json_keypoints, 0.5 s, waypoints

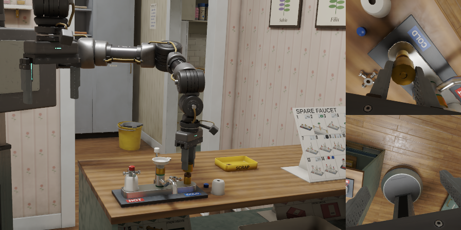R 600 -156 397, 0 0 -100, 0 -100 0, 110. L 547 413 103, 0 0 -100, 15 -99 0, 32. Base. Camera 1434 -717 550, -64 75 -19, 76 65 4
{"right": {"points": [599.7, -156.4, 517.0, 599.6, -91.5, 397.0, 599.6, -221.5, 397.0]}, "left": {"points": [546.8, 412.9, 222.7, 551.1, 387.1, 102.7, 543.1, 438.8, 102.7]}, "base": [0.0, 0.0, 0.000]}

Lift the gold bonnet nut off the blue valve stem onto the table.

{"right": {"points": [599.3, -156.6, 517.2, 599.3, -91.6, 397.2, 599.3, -221.6, 397.2]}, "left": {"points": [527.1, 455.0, 264.1, 530.6, 433.7, 144.1, 524.0, 476.5, 144.1]}}
